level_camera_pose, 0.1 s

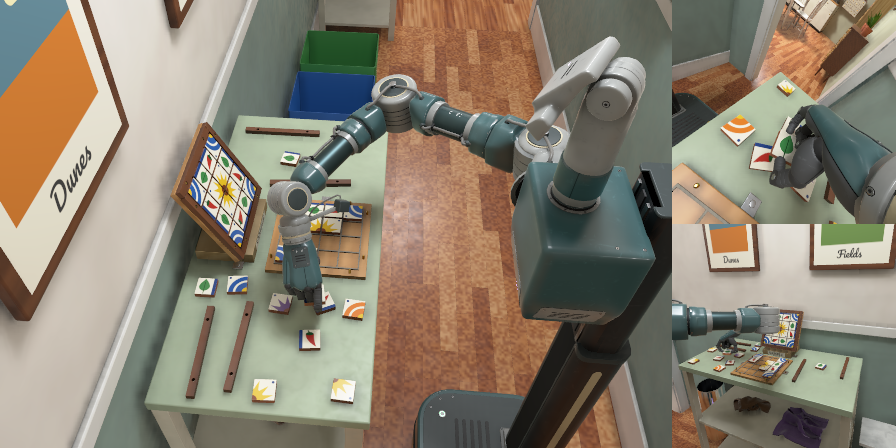R -44 1052 741, 13 99 1, 11 -1 -99, 24, tips 17 20 107, 17 74 107, 7 45 63, -10 42 57, -22 41 51. Base. Camera 1105, 0 74 67, 100 0 0
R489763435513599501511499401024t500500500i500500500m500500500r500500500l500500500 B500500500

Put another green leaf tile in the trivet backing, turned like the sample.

R489763440513599503528500404009t500510498i501490497m500499501l501499501
